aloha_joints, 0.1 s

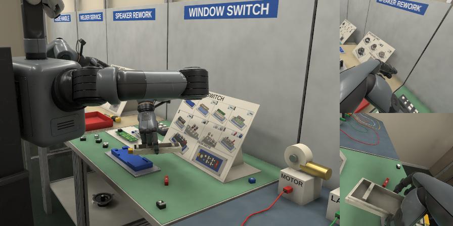R joints 75 65 -83 113 -85 111 28, 367 -210 89, 10 -11 -99, -78 -62 -1, 33, tips 17 11 124, 26 77 125, 6 45 64, -14 43 57. L joints 2 72 22 133 -122 65 -77, 519 223 315, 57 -63 -53, -74 -68 2, 96, tips 17 13 122, 29 -106 123, 6 -107 125, -18 -107 121. Torso joints 649. Base. Camera -462 -955 521, 75 61 -26, 63 -77 2
[0.041, 1.250, 0.389, 2.320, -2.127, 1.138, -1.340, 1.00, 0.017, 0.013, 0.122, 0.029, -0.106, 0.123, 0.006, -0.107, 0.125, -0.018, -0.107, 0.121, 1.302, 1.139, -1.445, 1.973, -1.475, 1.931, 0.493, 0.35, 0.017, 0.011, 0.124, 0.026, 0.077, 0.125, 0.006, 0.045, 0.064, -0.014, 0.043, 0.057, 0.649, 0.000, 0.000, 0.000]

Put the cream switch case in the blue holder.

[0.026, 1.239, 0.387, 2.327, -2.142, 1.129, -1.342, 1.00, 0.017, 0.013, 0.122, 0.029, -0.106, 0.124, 0.006, -0.107, 0.125, -0.018, -0.107, 0.121, 1.357, 1.081, -1.530, 1.892, -1.329, 1.824, 0.691, 0.19, 0.020, 0.031, 0.121, 0.024, 0.058, 0.121, 0.006, 0.045, 0.064, -0.013, 0.043, 0.057, 0.656, 0.000, 0.000, 0.000]
